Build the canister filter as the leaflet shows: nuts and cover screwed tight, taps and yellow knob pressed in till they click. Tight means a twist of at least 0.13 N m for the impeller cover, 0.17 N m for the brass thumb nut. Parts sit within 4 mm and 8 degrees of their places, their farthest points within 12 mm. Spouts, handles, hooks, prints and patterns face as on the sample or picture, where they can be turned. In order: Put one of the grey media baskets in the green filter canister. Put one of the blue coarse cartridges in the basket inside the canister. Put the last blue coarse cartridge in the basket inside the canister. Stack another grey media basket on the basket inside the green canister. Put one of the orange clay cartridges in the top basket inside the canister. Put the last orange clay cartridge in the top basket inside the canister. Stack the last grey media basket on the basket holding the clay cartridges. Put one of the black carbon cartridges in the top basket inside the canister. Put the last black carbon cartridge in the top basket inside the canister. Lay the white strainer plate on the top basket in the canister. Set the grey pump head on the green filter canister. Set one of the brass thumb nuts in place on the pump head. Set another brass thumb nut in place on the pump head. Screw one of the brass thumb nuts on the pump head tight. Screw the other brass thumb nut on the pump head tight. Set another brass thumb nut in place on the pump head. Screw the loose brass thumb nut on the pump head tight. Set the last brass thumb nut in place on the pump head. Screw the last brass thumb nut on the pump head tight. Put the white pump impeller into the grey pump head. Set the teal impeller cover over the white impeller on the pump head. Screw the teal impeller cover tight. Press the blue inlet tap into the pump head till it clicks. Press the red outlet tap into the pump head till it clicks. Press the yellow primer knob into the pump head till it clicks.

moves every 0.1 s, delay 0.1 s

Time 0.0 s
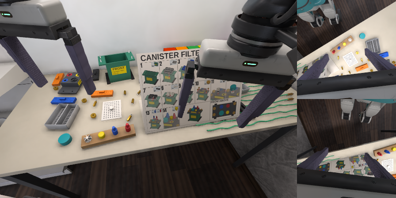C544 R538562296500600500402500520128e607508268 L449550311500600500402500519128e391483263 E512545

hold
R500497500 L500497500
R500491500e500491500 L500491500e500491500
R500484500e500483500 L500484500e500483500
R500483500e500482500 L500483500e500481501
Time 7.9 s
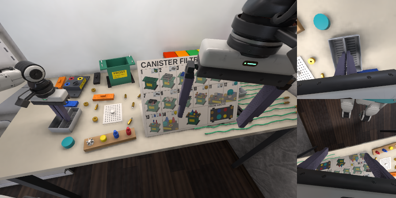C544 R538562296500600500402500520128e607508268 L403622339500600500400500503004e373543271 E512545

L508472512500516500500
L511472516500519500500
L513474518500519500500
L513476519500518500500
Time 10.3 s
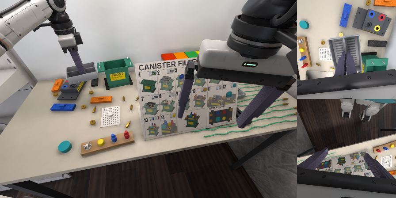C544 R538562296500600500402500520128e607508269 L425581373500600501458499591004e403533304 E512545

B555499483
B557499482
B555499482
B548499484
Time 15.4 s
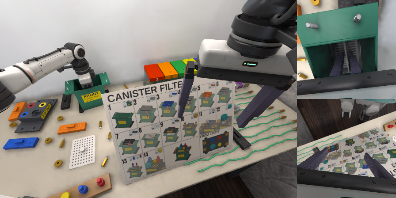C544 R538562296500600500402500520128e607508268 L425623374500600500458500591019e404549302 E512545

L500472500
L500463500
L500458500
L500456499
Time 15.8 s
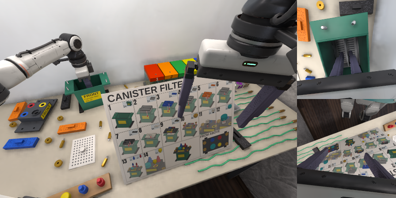C544 R538562296500600500402500520128e607508268 L425610374500600500458500591019e402544303 E512545

L500457499
L500458500
L503465497499504500500
L508475491499510500500
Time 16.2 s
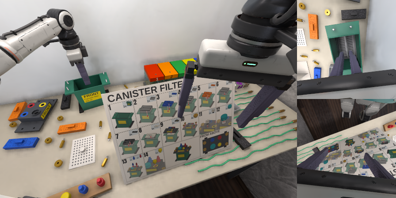C544 R538562296500600500402500520128e607508268 L425591374500600500459500591019e403537304 E512545

Re500500500 L512485485500515500527e492493495
L515491482500517500500
L518495481500518500500
L520496481500518500500
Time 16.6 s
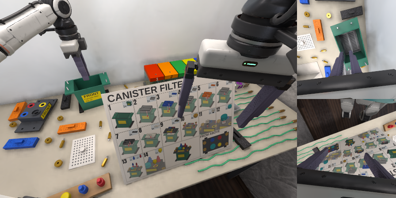C544 R538562296500600500402500520128e607508268 L432584367500600500484500599046e399535301 E512545

L520497481499518500500
L520499482499518500500
L521501483499518500500
L522502484500518500500
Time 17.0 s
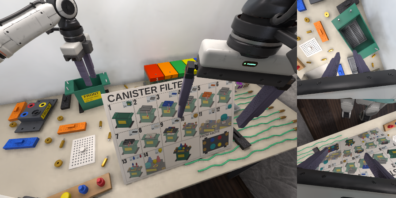C544 R538562296500600500402500520128e607508268 L440583359499600500508500600046e398536301 E512545

L523504485500518499500
L522506486499518499500
L522509488499518500500
L522511489500518500500e505503503
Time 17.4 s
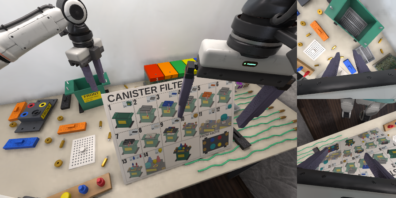C544 R538562296500600500402500520128e607508268 L450586353500600500536500593046e400538302 E512545

L522512490500518500500e504502502
L522513490500518500500
L521515491500518500500
L520517493500518500500
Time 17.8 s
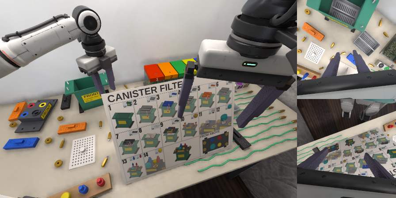C544 R538562296500600500402500520128e607508268 L460591349499600500560500580046e403540303 E512545

L520517494500518499500
L520518494499517499500
L520519495500517500500
L519518496500518500500
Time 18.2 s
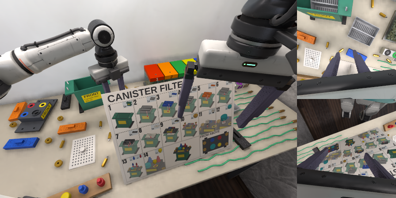C544 R538562296500600500402500520128e607508268 L469599346500600500580500561046e408544305 E512545

L519518496500518500500
L519518496500518500500
L520518497500518500500
L520519497500518500500
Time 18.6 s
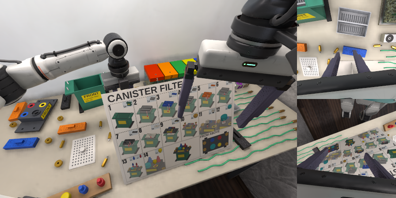C544 R538562296500600500402500520128e607508268 L478607344499600500593501536046e414547308 E512545

L519517498500516499500
L516513499501513499500
L510509499501509500500
L504504500500504500500
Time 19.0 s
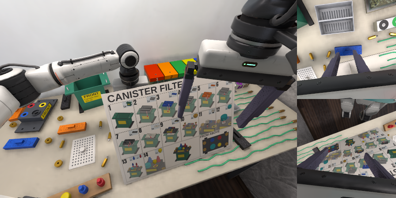C544 R538562296500600500402500520128e607508268 L485614343500600500599500514046e419550309 E512545

hold
L500500500
hold
hold
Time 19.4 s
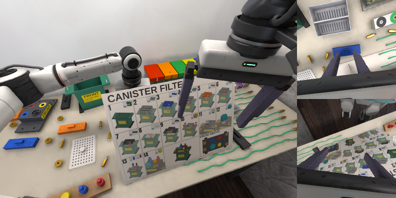C544 R538562296500600500402500520128e607508268 L486615343500600500599500512046e419550309 E512545

L500506499
L500512499
L500514499
L500513499e498502499
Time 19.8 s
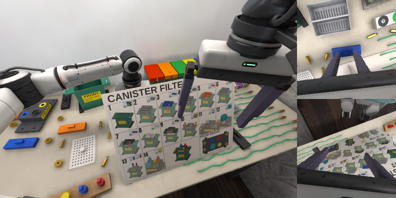C544 R538562296500600500402500520128e607508268 L486619343500600500599500512046e419552309 E512545

L500511499
L500508500
L500505500
L500502500
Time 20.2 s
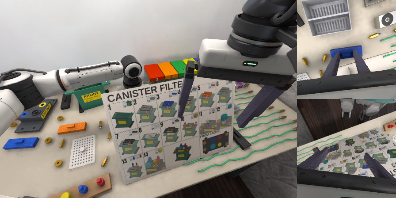C544 R538562296500600500402500520128e607508268 L486622343500600500599500512046e419552308 E512545

hold
L500500500500500500478
hold
hold
hold
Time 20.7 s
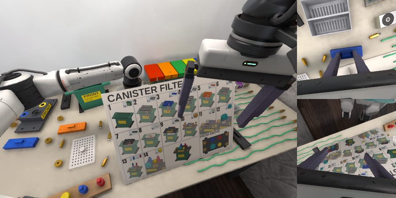C544 R538562296500600500402500520128e607508268 L486623343500600500599500512028e419552308 E512545

hold
hold
L500500500500500500494
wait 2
L500492500500498500500
L499485501500496500500
L498482502500490500500
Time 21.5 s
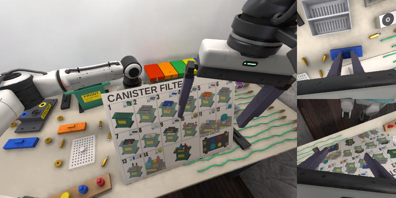C544 R538562296500600500402500520128e607508268 L486620343500600500599500514028e419551309 E512545

L496483502500484500500
L494483503500482500500
L494483504500481500500
L494483504500481500500
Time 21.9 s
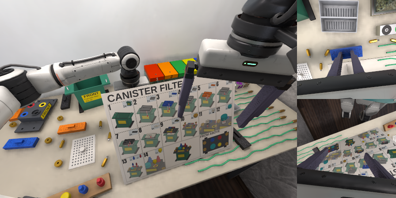C544 R538562296500600500402500520128e607508268 L484613344500600500593500537028e417549309 E512545

L493484504500482500500
L492484504499482500500
L493484504500481500500
L493484504500481500500
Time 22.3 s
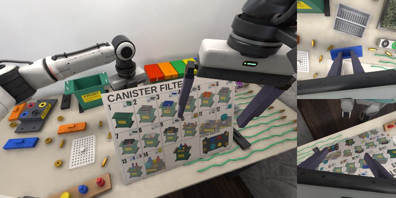C544 R538562296500600500402500520128e607508268 L480605346500600500578500562028e416546308 E512545

L493485504500482500500
L492485505500482501500
L493484505500482500500e497490500
L493484504500482500500
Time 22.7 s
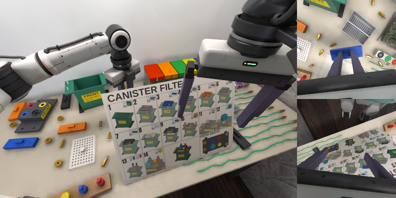C544 R538562296500600500402500520128e607508268 L477598348500600500558500582028e414543308 E512545

L492485504500481500500
L492485505500481500500
L491485505500482500500
L491486506500482500500
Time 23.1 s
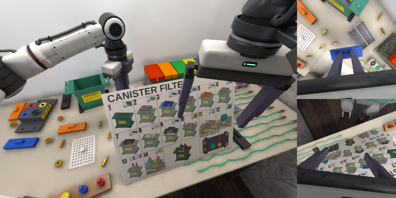C544 R538562296500600500402500520128e607508268 L474592350500600500532500595028e413540308 E512545

L490486506500482500500
L489487506500482501500e496489499
L489488506500481500500e495485499
L489488507500481500500e496486498
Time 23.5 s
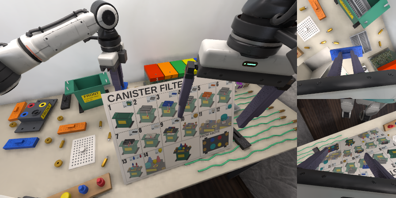C544 R538562296500600500402500520128e607507268 L469585352500600500504500600028e411535308 E512545

L488489507500482500500
L487490508500482500500
L487491508500482500500
L486492508500481500500
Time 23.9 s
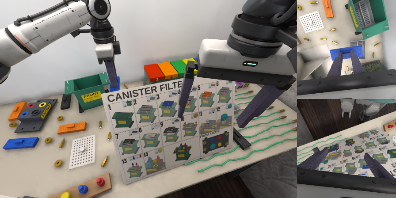C544 R538562296500600500402500520128e607508268 L463580356500600500472500596028e410533307 E512545

L485493508500481500500
L485494509500482500500
L486495509500482500500
L485496509500482500500
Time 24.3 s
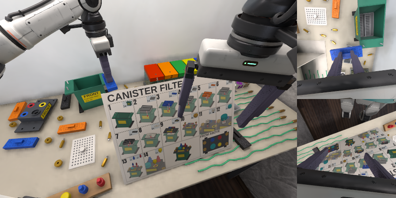C544 R538562296500600500402500520128e607508268 L457578359500600500449500586028e408532306 E512545

L484497509500482501500
L484498509500481501500
L485499509500481500500
L485500509501482500500
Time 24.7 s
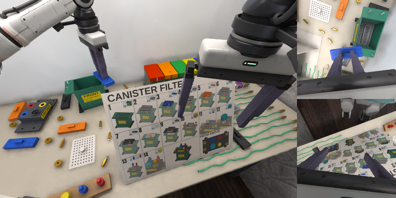C544 R538562296500600500402500520128e607508268 L449577364500600500424500565028e407531306 E512545

L484501509501482500500e496498498
L484502509500481500500e497496498
L485501510500481500500
L485502510500482500500
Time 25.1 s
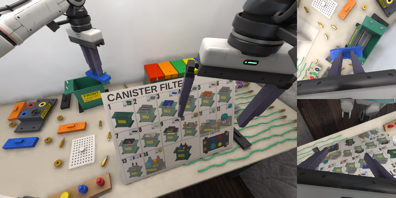C544 R538562296500600500402500520128e607507268 L442577368500600500409500541028e406530305 E512545

L485503509500482500500
L485503509500482501500
L485502509500482501500
L485502509501482500500
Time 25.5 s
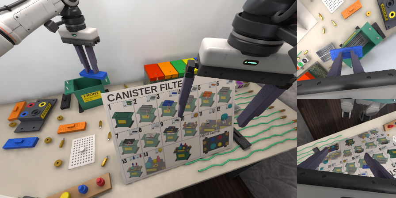C544 R538562296500600500402500520128e607508268 L437578371500600500401500517028e407530305 E512545

L485503509501481500500
L484504508500481500500
L485504509500482500500
L485504509500482500500
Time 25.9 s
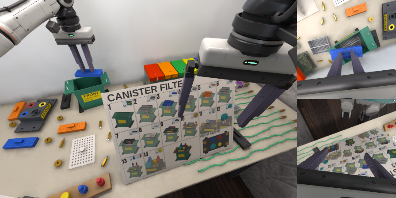C544 R538562296500600500402500520128e607508268 L430579375500600500401500488028e408530306 E512545

L486504509500482500500
L488506508501483501500
L490507506501486501500
L494505503500492500500
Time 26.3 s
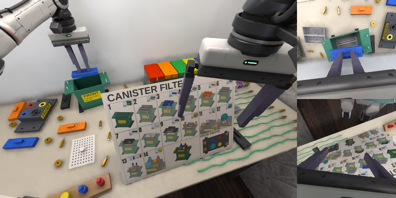C544 R538562296500600500402500520128e607508268 L424582379500600500407500463028e409531307 E512545

hold
hold
L500499500500500500500
hold
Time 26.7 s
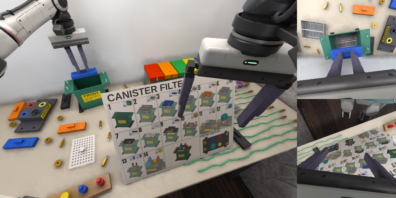C544 R538562296500600500402500520128e607508268 L423583379500600500409500458028e410531307 E512545

L500500500
L501502500
L500512501
L498523502500499500500
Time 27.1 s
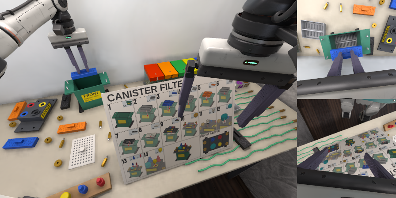C544 R538562296500600500402500520128e607508268 L423583379500600500409500458028e410532307 E512545

L498531501e495512499
L499535501e495514497
L500536500e497515499
L501536500
